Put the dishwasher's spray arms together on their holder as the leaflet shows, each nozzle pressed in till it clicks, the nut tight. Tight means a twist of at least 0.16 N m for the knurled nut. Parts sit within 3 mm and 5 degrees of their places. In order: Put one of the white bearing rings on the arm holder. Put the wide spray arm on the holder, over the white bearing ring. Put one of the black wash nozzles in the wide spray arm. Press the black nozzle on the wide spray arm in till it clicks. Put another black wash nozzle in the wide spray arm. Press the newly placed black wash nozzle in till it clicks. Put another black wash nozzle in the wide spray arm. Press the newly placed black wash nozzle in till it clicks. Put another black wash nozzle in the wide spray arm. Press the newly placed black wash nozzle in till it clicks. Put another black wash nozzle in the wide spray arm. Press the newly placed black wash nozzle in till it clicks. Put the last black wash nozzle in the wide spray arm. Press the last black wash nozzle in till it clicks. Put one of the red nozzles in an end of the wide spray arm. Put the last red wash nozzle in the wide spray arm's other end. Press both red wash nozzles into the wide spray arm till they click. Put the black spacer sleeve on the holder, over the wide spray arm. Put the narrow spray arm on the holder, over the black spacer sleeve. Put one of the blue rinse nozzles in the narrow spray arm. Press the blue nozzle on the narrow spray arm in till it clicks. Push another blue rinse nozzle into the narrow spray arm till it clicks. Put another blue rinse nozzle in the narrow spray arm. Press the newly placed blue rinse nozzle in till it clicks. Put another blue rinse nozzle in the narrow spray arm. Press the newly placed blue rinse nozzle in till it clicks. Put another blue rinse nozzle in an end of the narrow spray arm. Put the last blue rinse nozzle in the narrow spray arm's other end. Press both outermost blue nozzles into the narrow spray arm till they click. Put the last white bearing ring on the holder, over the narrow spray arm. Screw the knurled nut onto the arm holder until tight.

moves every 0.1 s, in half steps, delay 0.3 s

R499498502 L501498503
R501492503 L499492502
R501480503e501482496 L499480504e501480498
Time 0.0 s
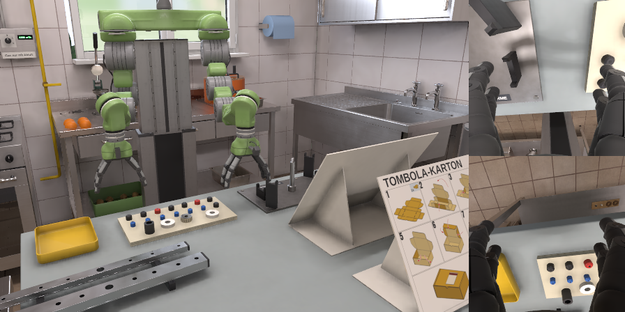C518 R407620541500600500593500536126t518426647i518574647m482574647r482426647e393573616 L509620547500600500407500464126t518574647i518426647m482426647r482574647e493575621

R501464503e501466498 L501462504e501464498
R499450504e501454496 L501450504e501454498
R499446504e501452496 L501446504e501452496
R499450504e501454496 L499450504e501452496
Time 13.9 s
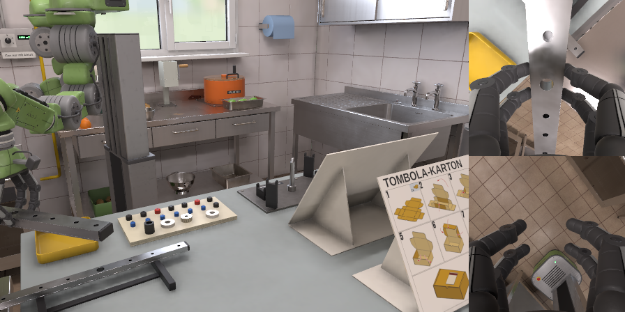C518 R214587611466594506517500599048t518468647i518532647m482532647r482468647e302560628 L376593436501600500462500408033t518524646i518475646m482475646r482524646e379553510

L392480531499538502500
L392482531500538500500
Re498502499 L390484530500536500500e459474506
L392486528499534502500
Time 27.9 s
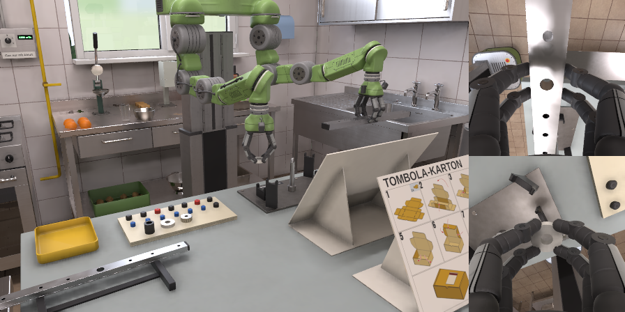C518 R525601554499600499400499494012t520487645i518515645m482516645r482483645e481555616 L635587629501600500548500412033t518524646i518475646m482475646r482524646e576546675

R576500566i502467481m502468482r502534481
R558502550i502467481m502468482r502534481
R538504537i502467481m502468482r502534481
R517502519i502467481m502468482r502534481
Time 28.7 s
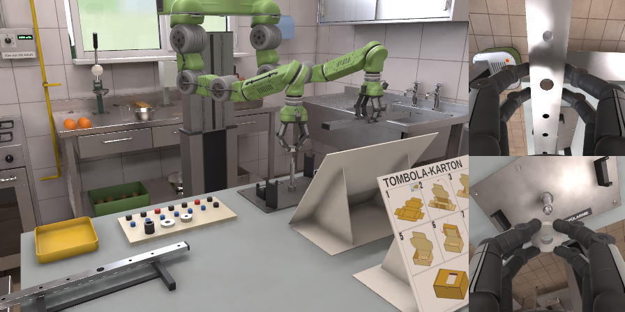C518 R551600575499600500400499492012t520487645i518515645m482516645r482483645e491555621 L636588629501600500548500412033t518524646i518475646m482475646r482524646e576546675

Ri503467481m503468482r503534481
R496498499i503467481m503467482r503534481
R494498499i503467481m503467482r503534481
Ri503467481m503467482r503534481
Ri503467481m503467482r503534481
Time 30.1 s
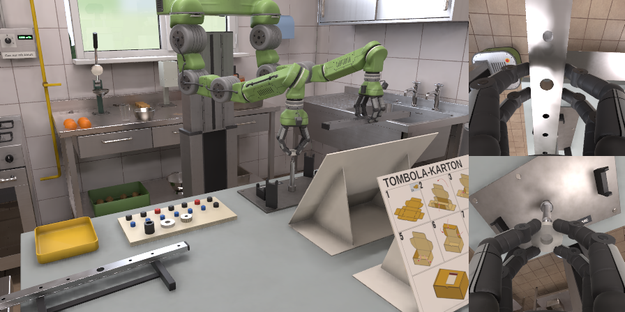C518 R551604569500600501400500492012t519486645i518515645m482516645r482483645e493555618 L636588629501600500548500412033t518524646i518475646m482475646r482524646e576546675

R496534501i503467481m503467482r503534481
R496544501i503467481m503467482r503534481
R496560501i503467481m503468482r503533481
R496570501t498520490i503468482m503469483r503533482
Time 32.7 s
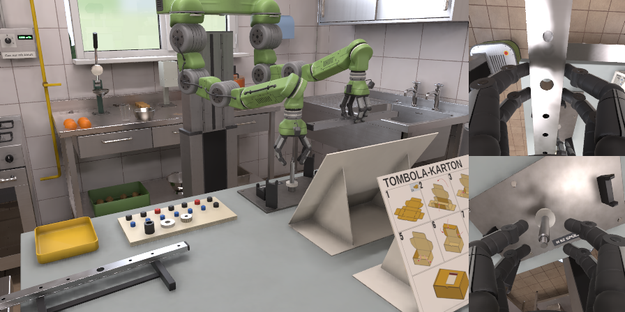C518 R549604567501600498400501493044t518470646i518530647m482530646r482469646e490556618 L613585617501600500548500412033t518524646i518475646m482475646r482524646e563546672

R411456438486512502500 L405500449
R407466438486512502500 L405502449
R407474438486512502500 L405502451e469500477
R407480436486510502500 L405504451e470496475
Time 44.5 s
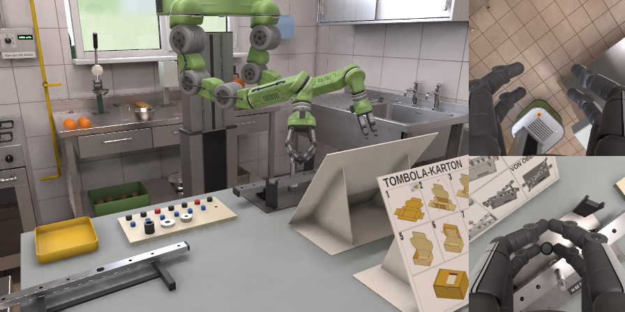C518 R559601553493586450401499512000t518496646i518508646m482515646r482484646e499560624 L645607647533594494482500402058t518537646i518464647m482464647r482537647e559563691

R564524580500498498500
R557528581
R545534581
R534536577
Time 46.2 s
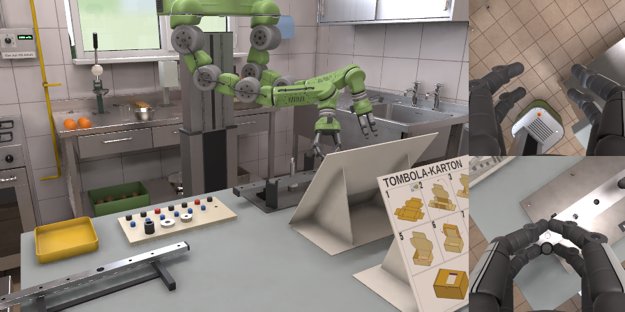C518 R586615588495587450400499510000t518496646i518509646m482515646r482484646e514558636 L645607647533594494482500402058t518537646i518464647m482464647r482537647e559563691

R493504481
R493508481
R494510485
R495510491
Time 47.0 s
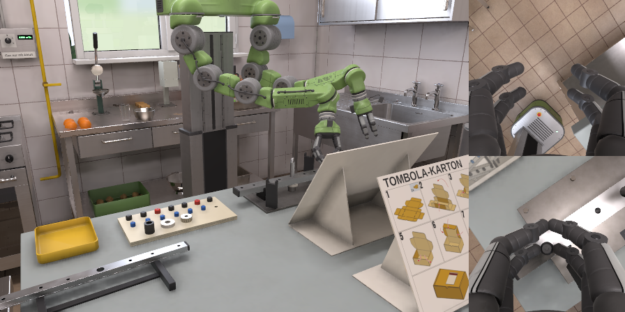C518 R585617584495587450400499510000t518496646i518509646m482515646r482484646e514559635 L645607647533594494482500402058t518537646i518464647m482464647r482537647e559563691

R496506501
hold
hold
hold
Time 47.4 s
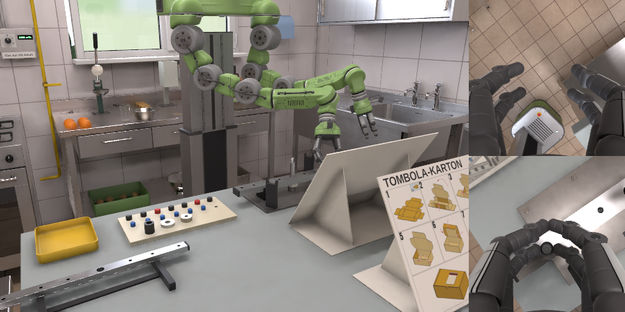C518 R586619584495587450400500510000t518496646i518509646m482515646r482484646e514559634 L645607647533594494482500402058t518537646i518464647m482464647r482537647e559563691

hold
hold
hold
hold
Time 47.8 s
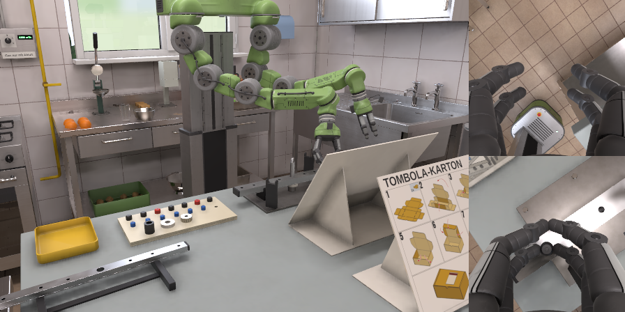C518 R586619584495587450400499510000t518496646i518509646m482515646r482484646e514560634 L645607647533594494482500402058t518537646i518464647m482464647r482537647e559563691

hold
Rt500486500i500509500m500487495r500513495
Rt500487500m500486494r500514494
hold
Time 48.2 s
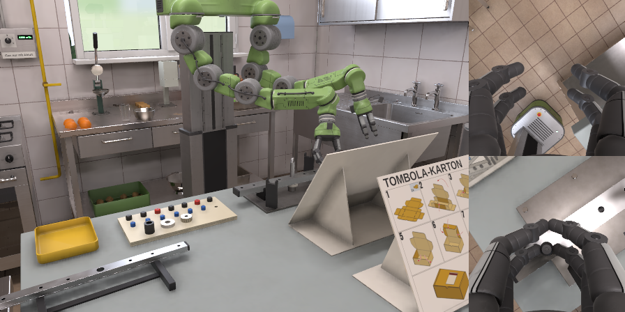C518 R586619584495587450400499510000t518496646i518509646m482514646r482485646e514560634 L645607647533594494482500402058t518537646i518464647m482464647r482537647e559563691

hold
Ri500501500
Rr500513495
Rt500501500i500499500
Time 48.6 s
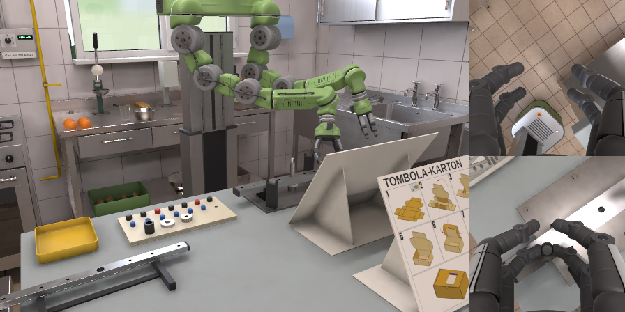C518 R586619584495587450400500510018t518483646i518517646m482512645r482486645e514560634 L645607647533594494482500402058t518537646i518464647m482464647r482537647e559563691

hold
hold
R496504499
R496510499
R496512499
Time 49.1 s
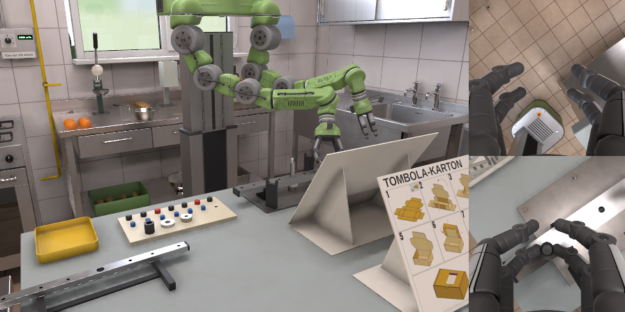C518 R586619584495587450400500510017t518484646i518517646m482513645r482485646e514560634 L645607647533594494482500402058t518537646i518464647m482464647r482537647e559563691

R494512499
R494514499
R494514497500500500500
hold
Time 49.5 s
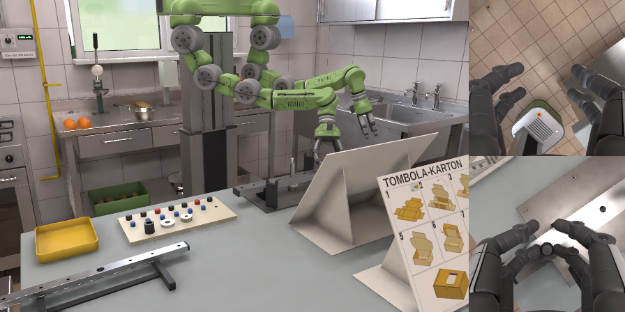C518 R586620584495587450400500510017t518484646i518516646m482514645r482485645e514560634 L645607647533594494482500402058t518537646i518464647m482464647r482537647e559563691

Rm500489496
R494512499
hold
Rm500491497r500510496
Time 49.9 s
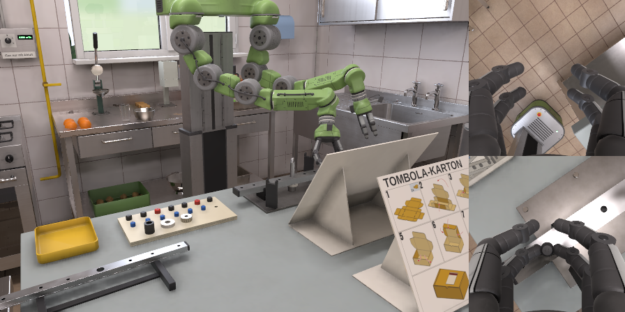C518 R586620584496587450400500509017t518484646i518516646m482515645r482486645e514560634 L645607647533594494482500402058t518537646i518464647m482464647r482537647e559563691

R494504499m500497499r500503499
R494498499i500501500m500500501r500499500
R494496499t500498500i500502500m500501500r500499500
Rt500497500i500503500m500502500r500499500
R496488501t500497500i500503500r500499500
R496476501r500499500
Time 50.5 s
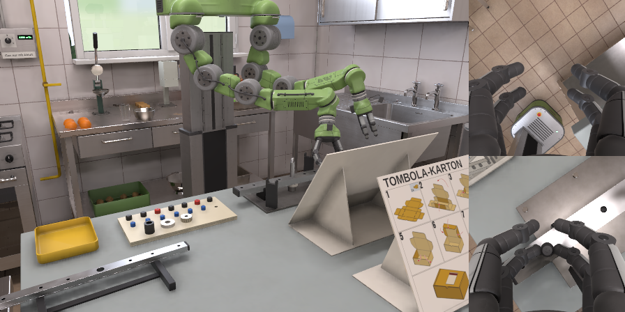C518 R586620584495587450400500510018t518483646i518517646m482516645r482484645e514560634 L645607647533594494482500402058t518537646i518464647m482464647r482537647e559564691

R496472501
R496474501
R498484502t500499500i500501500m500502501r500498501
hold
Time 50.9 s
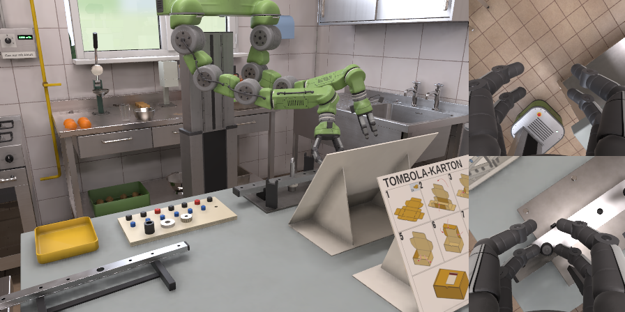C518 R585617584495587450400500509023t518480646i518520646m482518645r482482645e513559634 L645607647533594494482500402058t518537646i518464647m482464647r482537647e559563691

Rm500502501r500497501
Rm500502501
Rt500504500i500496500m500491500r500509500
Rm500488499r500511499
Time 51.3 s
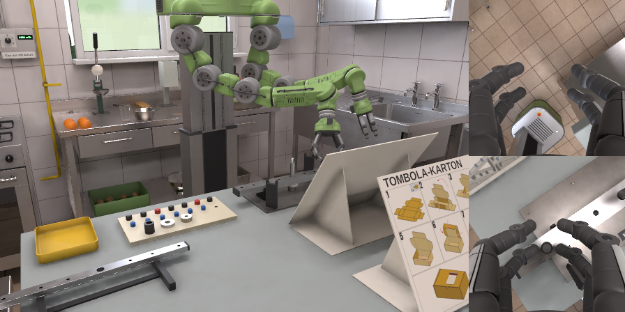C518 R585615584495587450400500509025t518480646i518521646m482519646r482481646e513559634 L645607647533594494482500402058t518537646i518464647m482464647r482537647e559563691

Ri500496500m500488498r500512498
Rm500491498r500509498
hold
hold
hold
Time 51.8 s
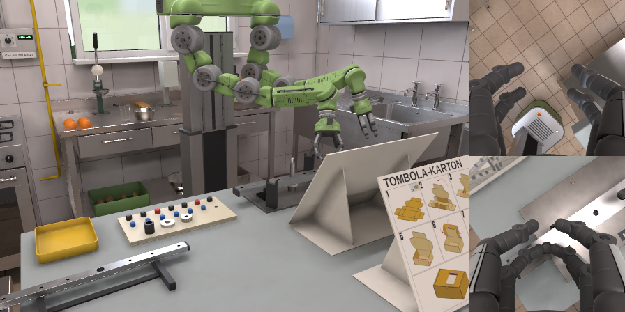C518 R585615584495587450400500510017t518483646i518517646m482508645r482491645e513559634 L645607647533594494482500402058t518537646i518464647m482464647r482537647e559563691

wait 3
R498502502
R500504502
R500506502
R498504500
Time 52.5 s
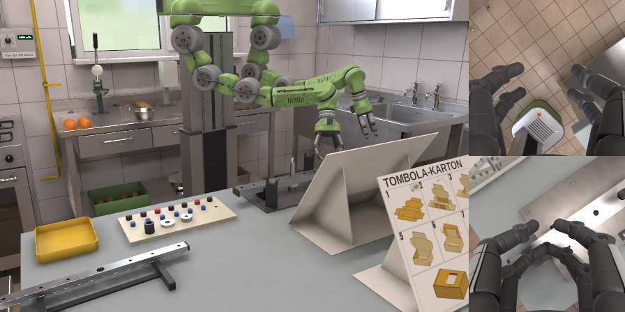C518 R586615584495587450400500510017t518484646i518516646m482507645r482493645e514559634 L645607647533594494482500402058t518537646i518464647m482464647r482537647e559563691

R494506499m500497499r500503499
R494510499m500495498
R494518499m500493497r500504499
R494524499m500491497r500506498
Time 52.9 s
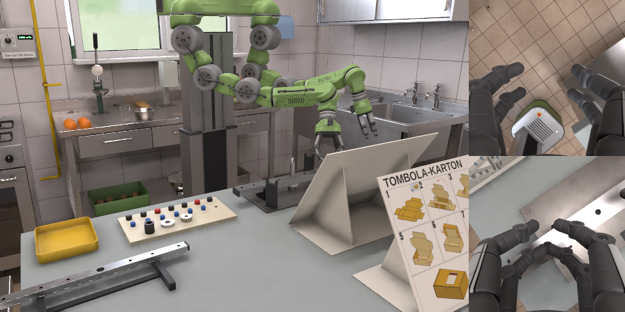C518 R586616584495587450400500509017t518484646i518516646m482507645r482493645e514559634 L645607647533594494482500402058t518537646i518464647m482464647r482537647e559563691

R492524499m500491497r500509497
Rm500492499r500512497
Rr500513496
Rm500493500
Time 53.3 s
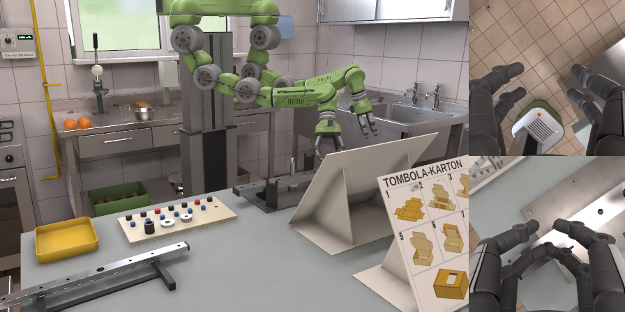C518 R586616584496587450400501509017t518484646i518516646m482504643r482493645e514559634 L644607647533594494482500402058t518537646i518464647m482464647r482537647e559563691

R490520498
R490514498m500501500r500503498
R490506498m500502499r500503498
R492502499m500503499
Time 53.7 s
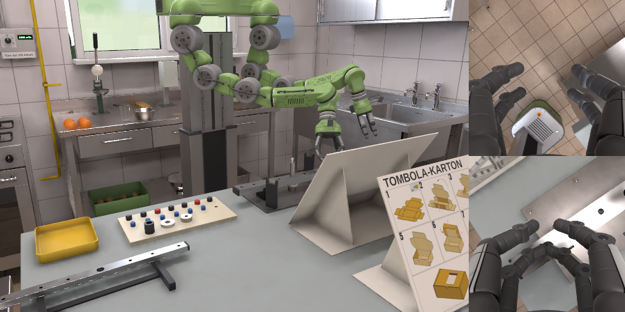C518 R586616584496587450400501509017t518484646i518516646m482504644r482493646e514559634 L644607647533594494482500402058t518537646i518464647m482464647r482537647e559563691

R492498499m500502500r500504499
Rm500499500r500507498
Rr500506498
Rm500498500r500503499
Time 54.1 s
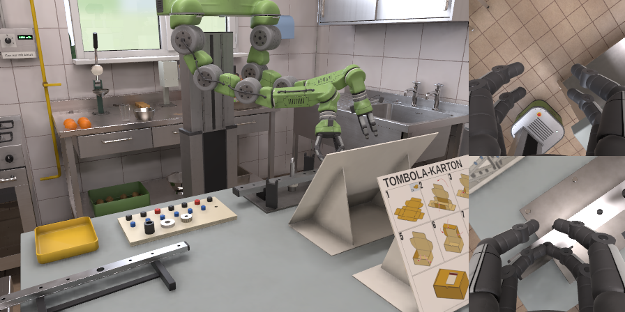C518 R586616584495587451400500510017t518484646i518516646m482506644r482493645e514559634 L645607647533594494482500402058t518537646i518464647m482464647r482537647e559564691

Rm500498500
Rr500502499
Rr500504498
Rr500505497
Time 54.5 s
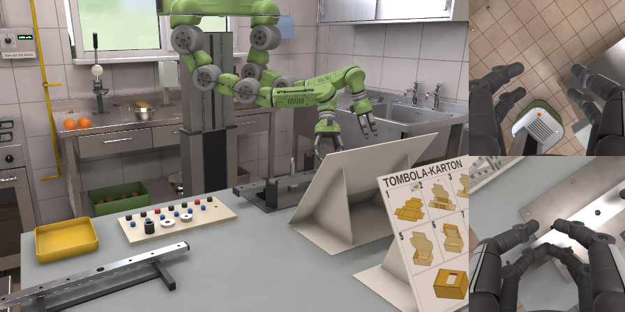C518 R586616583495587450400500510017t518484646i518516646m482507645r482494645e514559634 L645607647533594494482500402058t518537646i518464647m482464647r482537647e559563691

R498500502r500507497
R498502502r500503498
R498506500r500502499
R498508500m500495499r500501500
R498512500m500491498
R498518500m500489497
R498520500m500488497
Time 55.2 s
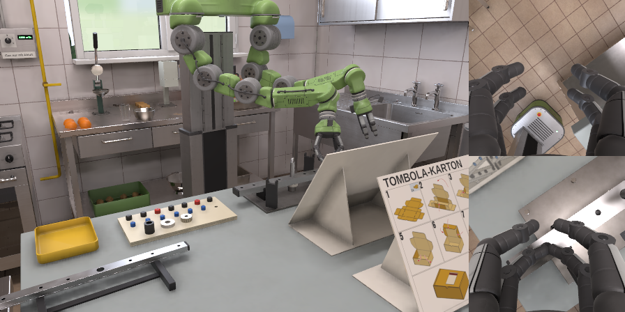C518 R586616583495587450400500510017t518484646i518516646m482508645r482495644e514559634 L644607647533594494482500402058t518537646i518464647m482464647r482537647e559563691

R498522500r500504499
Rr500506498
Rm500487496r500508498
Rr500510497
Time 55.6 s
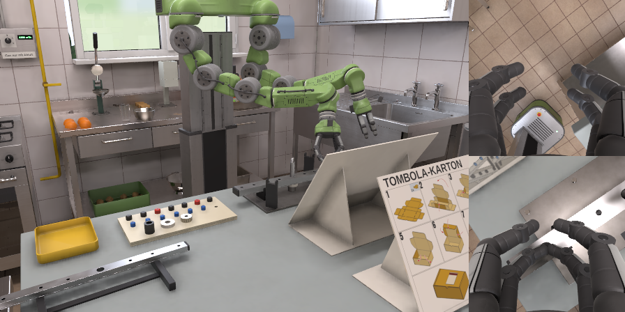C518 R586616584496587450400500509017t518484646i518516646m482507645r482494645e515558634 L644607647533594494482500402058t518537646i518464647m482464647r482537647e559563691

Rm500486495r500511496
Rm500485493r500509496
Rm500483491
R496516499r500506495
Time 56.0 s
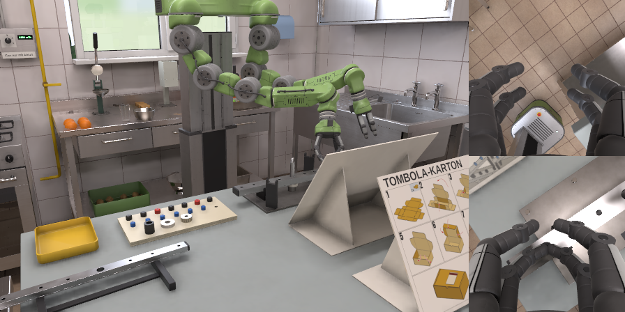C518 R586617584495587450400500509017t518484646i518516646m482508646r482495645e515558634 L644607647533594494482500402058t518537646i518464647m482464647r482537647e559563691

R494518501r500504495
R496518501r500504496
R502516500r500503498
Rr500502501
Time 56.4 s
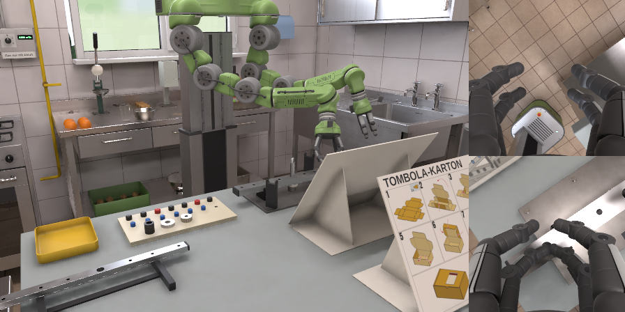C518 R586617584495587450400500509017t518484646i518516646m482509646r482497644e515559634 L644607647533594494482500402058t518537646i518464647m482464647r482537647e559563691

Rm500485493r500501501
Rm500486494r500501502
Rm500486495r500501502
R502514500m500488496r500502502
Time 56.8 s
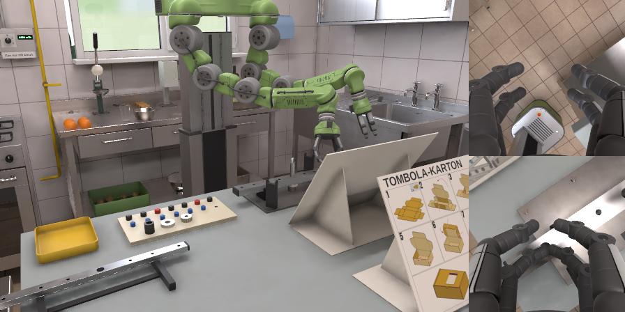C518 R585618583495587450400500509017t518484646i518516646m482508645r482495643e515559634 L644606647534594494482500402058t518537646i518464647m482464647r482537647e559563691

R500500500m500495498r500500501
R498480500m500500499r500498499
R490452496498504500500t500498500i500502500m500503500r500494500
R475426494498510498500t500492500i500508500m500513501r500485501
